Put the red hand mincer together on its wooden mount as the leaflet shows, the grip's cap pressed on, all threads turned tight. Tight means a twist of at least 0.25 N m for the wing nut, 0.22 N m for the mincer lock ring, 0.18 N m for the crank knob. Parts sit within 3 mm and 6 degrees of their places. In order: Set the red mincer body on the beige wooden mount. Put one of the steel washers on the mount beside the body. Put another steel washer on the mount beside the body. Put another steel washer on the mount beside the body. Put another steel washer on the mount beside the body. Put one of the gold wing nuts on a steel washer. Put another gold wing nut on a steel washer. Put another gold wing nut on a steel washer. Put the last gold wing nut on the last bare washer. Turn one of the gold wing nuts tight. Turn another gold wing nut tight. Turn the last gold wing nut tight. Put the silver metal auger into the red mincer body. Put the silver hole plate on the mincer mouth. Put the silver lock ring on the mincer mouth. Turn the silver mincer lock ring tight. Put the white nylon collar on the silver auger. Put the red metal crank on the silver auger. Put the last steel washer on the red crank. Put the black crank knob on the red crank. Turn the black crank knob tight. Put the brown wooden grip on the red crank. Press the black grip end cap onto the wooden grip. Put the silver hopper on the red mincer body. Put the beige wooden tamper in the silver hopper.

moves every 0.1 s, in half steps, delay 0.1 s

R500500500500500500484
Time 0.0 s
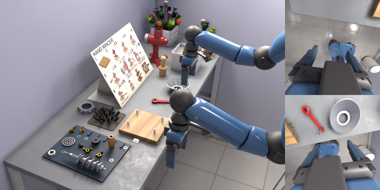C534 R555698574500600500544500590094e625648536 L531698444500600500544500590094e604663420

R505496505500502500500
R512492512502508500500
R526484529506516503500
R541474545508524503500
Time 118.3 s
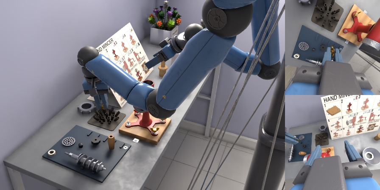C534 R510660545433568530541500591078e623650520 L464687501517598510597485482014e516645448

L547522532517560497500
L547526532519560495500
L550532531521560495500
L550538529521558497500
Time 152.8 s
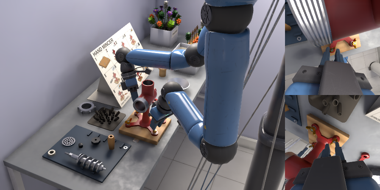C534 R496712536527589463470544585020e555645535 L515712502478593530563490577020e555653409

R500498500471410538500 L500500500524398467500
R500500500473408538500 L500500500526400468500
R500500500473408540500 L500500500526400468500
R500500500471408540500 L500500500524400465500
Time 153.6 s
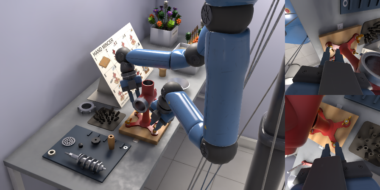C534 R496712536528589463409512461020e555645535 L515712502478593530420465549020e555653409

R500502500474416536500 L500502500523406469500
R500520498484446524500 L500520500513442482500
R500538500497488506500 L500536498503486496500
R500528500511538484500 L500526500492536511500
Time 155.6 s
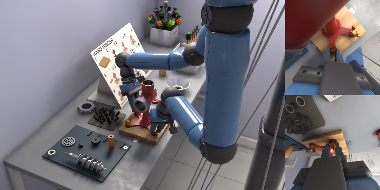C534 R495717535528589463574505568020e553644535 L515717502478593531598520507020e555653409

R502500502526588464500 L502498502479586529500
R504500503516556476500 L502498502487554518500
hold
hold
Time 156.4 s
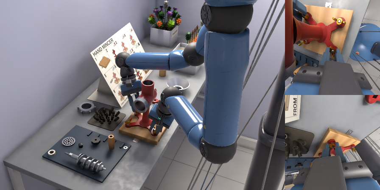C534 R496717536527589463594484530020e553644535 L514717502478593530588532465020e555653410

R502460500489468514500 L502496500502498500500
R500470500482442525500 L502480500505484495500
R500490500476420533500 L502466500508466489500
R500498500473410538500 L500474500513438480500
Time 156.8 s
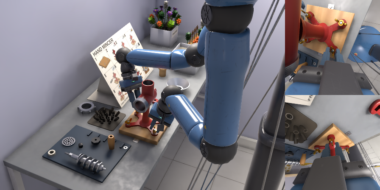C534 R496712536527589463574505567020e555645535 L515713502478593531593530478020e555653409

R498500500471408538500 L500490500521414471500
R498500500471408538500 L500498502524402467500
R500500500471408538500 L500500500524398465500
R502500500471408538500 L500500500524398465500
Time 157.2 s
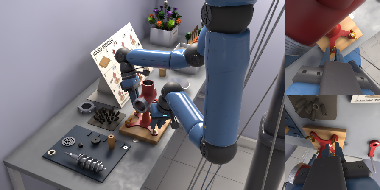C534 R496712536527589463518533593020e555645535 L515712502478593530592509539020e555653409

R500498500473408538500 L500500500524400467500
R500498500473410540500 L500500500524400467500
R500500500471410538500 L500500500524400467500
R500500500471408538500 L500500500524400467500
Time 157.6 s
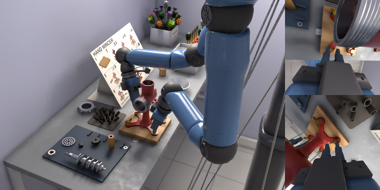C534 R496712536527589463438546564020e555645535 L515712502478593530527476593020e555653409

R500500500471408538500 L500500500524400467500
R500500500471408540500 L500500498524398467500
R500498500473408540500 L502500498524398467500
R500498500473408538500 L502498500526400468500
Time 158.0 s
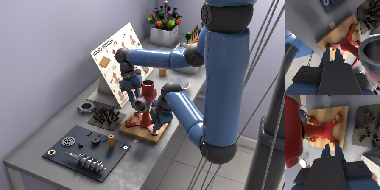C534 R496712536527589463404528496020e555645535 L515712502478593530449463577020e555653409

R502500498471408538500 L500498500526400468500
R500500500471408538500 L500500500524400467500
R500504500474416536500 L500504500521408469500
R500522500484448522500 L500520500513442480500
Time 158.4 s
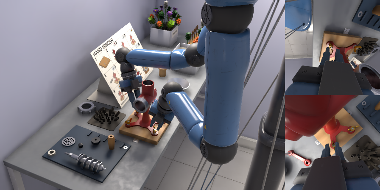C534 R496712536527589463421499438020e555645535 L515712502478593530407471522020e555653409

R502538500497488506500 L500534500505486495500
R500528500512538486500 L500524500492536513500
R500508500524578467500 L500508500482576525500
R500500500529594460500 L500500500479592531500
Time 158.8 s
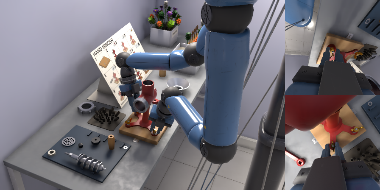C534 R496717536527589463418502443020e554645535 L515717502478593530408470525020e555653409

R500500500529596460500 L502500500479592531500
R500500498529594460500 L502500500477592531500
R502500500529594460500 L502502498477594531500
R500498500529596460500 L502502498477594529500
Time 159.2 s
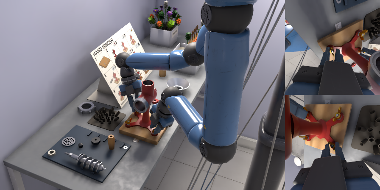C534 R496717536528589463411538524020e553644535 L514717502477592531465463586020e554653409

R498498500529596460500 L502502498477594529500
R498500500531596461500 L500500498477594531500
R498500500531596461500 L498500498477594531500
R496500499529596460500 L498502498477594531500
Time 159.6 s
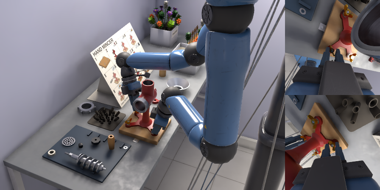C534 R496717536527589463466545582020e554645535 L515717502478593531539480590020e555653410

R496502499529596460500 L498502500479592531500
R498502502529596460500 L498502500479592531500
R500502500529596460500 L498500500477594531500
R500500502529596458500 L498498502477594531500
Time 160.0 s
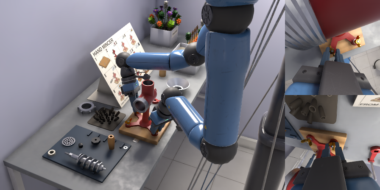C534 R496717535527589462543524587020e554645535 L515717502478593530590507542020e555653409

R500500502529594458500 L500498502479594531500
R500500502531594461500 L500498502479594531500
R502500500528588464500 L502498502479586529500
R504500501516556476500 L502498502489554518500
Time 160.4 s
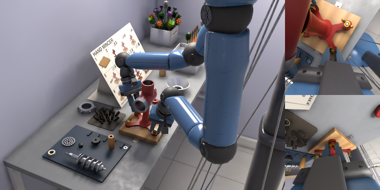C534 R495717536527589463589492546020e553644535 L514717502478593530594528480020e555653409

R504500501
hold
R502500500500500500500 L504500501500500500500
hold
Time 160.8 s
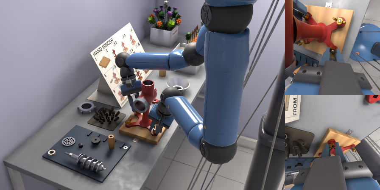C534 R495717536527589463594484530020e553644535 L514717502478593531588533465020e555653409

hold
R502478500497484506500
R502460500489466514500
R500470500482442525500
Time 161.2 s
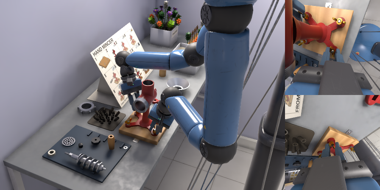C534 R496714536527589463592487538020e554645535 L514717502478593531588533465020e555653409

R500490500476420535500 L502496500500496498500
R500498500474410536500 L502480500503484494500
R500500500471410538500 L502466500508468489500
R500500500471408538500 L500474500515438480500
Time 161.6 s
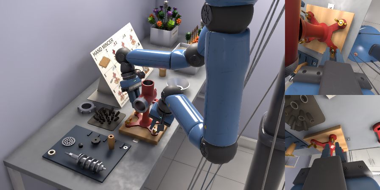C534 R496712536527589463545523586020e555645535 L515713502478593531593530477020e555653409

R500500500471408538500 L500490500521412471500
R500498500471408538500 L500500500524402467500
R500498500473408538500 L500500502524400465500
R500500500473410540500 L500500500524400465500
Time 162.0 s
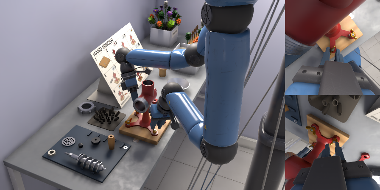C534 R496712536528589463471544585020e555645535 L515712502478593531588505548020e555653409

R500500500471408540500 L500500500524398467500
R500500500471408538500 L500500500524400467500
R500500500471408538500 L500498500524400467500
R500500500473408538500 L500500500524398467500
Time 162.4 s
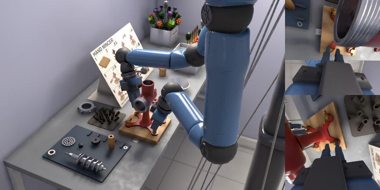C534 R496712536527589463419542541020e555645535 L515712502478593531537479591020e555653409

R500498500473410538500 L500500500524400467500
R500498500471410538500 L500500500524400465500
R502500500471408538500 L502500500524400465500
R500500500471408540500 L502500500524400467500
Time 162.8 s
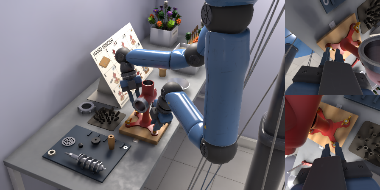C534 R496712536527589463406516470020e555645535 L515712502478593530458463583020e555653409

R500504498474416536500 L500498498524400467500
R500522500484448522500 L500498498524400467500
R502538500497488506497 L500504500523406469500
R500528500513538484500 L500520500513442482500
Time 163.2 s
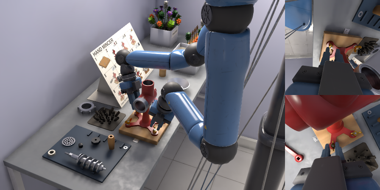C534 R496715536527589463431491428020e554645535 L515712502478593531407471522020e555653409

R500508500524578467500 L500534500503486496497
R500500500529594462500 L500526502492538513500
R502500500531596461500 L500508500482578525500
R502500500529596458500 L500500500477594531500
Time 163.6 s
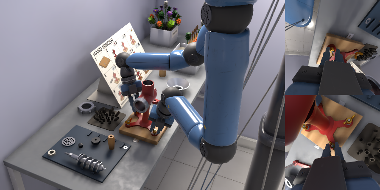C534 R495718536527589463404524487017e554645535 L514717502478593530412468535017e555653410

R502500500529596458500 L502498500477596531500
R500498500529598460500 L504500501477598531500
R500500498531598461500 L502500500478598533500
R498500500529596460500 L500502498478596533500
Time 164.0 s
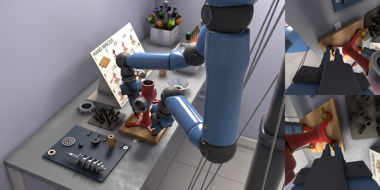C534 R496717536527589463434545560017e554645535 L515717502478593531469463588018e555653409

R496500499529596460500 L500502498477596531500
R496502499531598459500 L500502498475596530500
R494502501531598459500 L498502500477596531500
R493504503531598461500 L498502498476598533500
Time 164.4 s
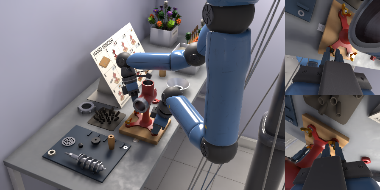C534 R497717535528588463507537593021e554644535 L515717502478593531544481588019e555653410

R491504505528592464500 L496502499477592531500
R489506506520558477500 L494502501485556518500
L491502503495520505500
R488510508
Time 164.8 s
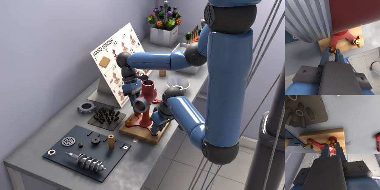C534 R497716535528588463549520585023e554644535 L516717501479593531578498562018e555653409

R488510508502506500500
L487502504500500502500
hold
hold
